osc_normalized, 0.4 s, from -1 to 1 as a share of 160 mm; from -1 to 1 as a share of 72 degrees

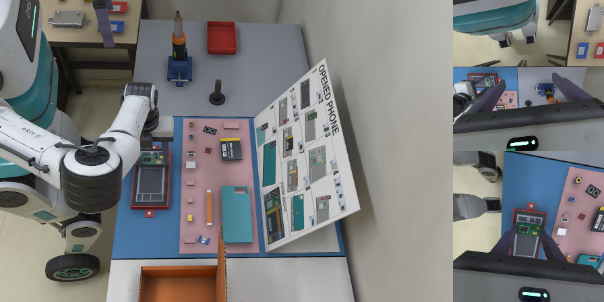R 360 -179 47, 1 -1 -100, 99 -14 1, 65. L 292 90 285, 0 0 -100, 0 100 0, 128. Base. Camera 398 -758 981, 15 52 -84, 98 -17 7

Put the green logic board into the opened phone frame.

[-0.004, 0.001, -0.025, 0.000, 0.000, 0.000, 0.08, 0.000, 0.000, 0.000, 0.000, 0.000, 0.000, -1.00, 0.000, 0.000, 0.000]
